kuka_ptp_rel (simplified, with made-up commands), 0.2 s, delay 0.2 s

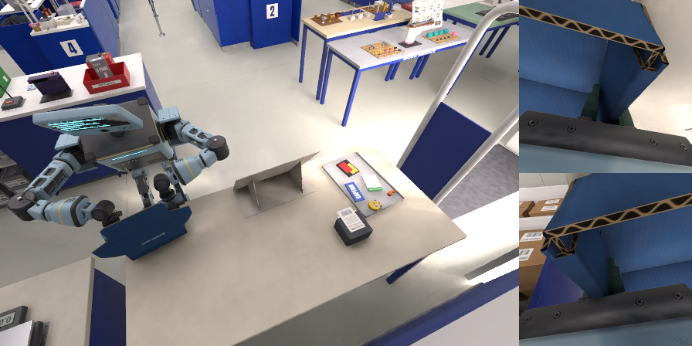R joints 129 31 -100 106 -111 72 -111, 580 -101 28, 42 7 -90, -17 99 0, 9. L joints 128 38 -97 118 -116 83 -87, 538 146 40, 45 4 -89, -16 99 -4, 19. Torso joints 299. Base. Camera 1247 354 1065, -62 20 -76, 36 93 -5

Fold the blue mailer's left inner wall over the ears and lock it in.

R: GRIP(6.6)
L: PTP_REL {A1 -0.04, A2 0.05, A3 0.05, A4 0.16, A5 -0.09, A6 -0.04, A7 0.17}
L: GRIP(8.3)
